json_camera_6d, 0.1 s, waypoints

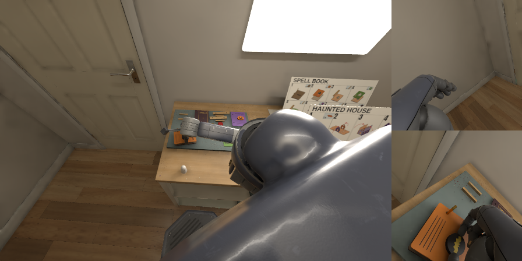R -56 38 730, -1 65 76, -15 -75 64, 17, tips 17 24 107, 17 68 108, 6 45 63, -10 42 56, -22 41 51. L -479 301 180, -14 31 94, 91 41 0, 96, tips 15 12 123, 21 -106 124, 4 -106 125, -13 -107 122, -28 -104 102. Base. Head -41 52. Camera 627, 0 -62 -79
{"right": {"position": [-0.056, 0.038, 0.730], "rotation": [-0.988, 0.110, -0.105, -0.151, -0.754, 0.640], "gripper": 0.017, "thumb": [0.017, 0.024, 0.107], "index": [0.017, 0.068, 0.108], "middle": [0.006, 0.045, 0.063], "ring": [-0.010, 0.042, 0.056], "little": [-0.022, 0.041, 0.051]}, "left": {"position": [-0.479, 0.301, 0.180], "rotation": [0.380, -0.858, 0.345, 0.914, 0.406, 0.004], "gripper": 0.096, "thumb": [0.015, 0.012, 0.123], "index": [0.021, -0.106, 0.124], "middle": [0.004, -0.106, 0.125], "ring": [-0.013, -0.107, 0.122], "little": [-0.028, -0.104, 0.102]}, "base": [0.000, 0.000, 0.000], "head": [-0.720, 0.902]}

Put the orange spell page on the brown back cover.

{"right": {"position": [-0.056, 0.043, 0.736], "rotation": [-0.990, 0.100, -0.100, -0.141, -0.753, 0.642], "gripper": 0.002, "thumb": [0.017, 0.028, 0.104], "index": [0.018, 0.060, 0.105], "middle": [0.006, 0.045, 0.063], "ring": [-0.010, 0.041, 0.057], "little": [-0.021, 0.041, 0.052]}, "left": {"position": [-0.479, 0.301, 0.180], "rotation": [0.381, -0.858, 0.344, 0.913, 0.407, 0.005], "gripper": 0.096, "thumb": [0.015, 0.012, 0.123], "index": [0.021, -0.106, 0.124], "middle": [0.004, -0.106, 0.125], "ring": [-0.013, -0.107, 0.122], "little": [-0.028, -0.104, 0.102]}, "base": [0.000, 0.000, 0.000], "head": [-0.706, 0.901]}
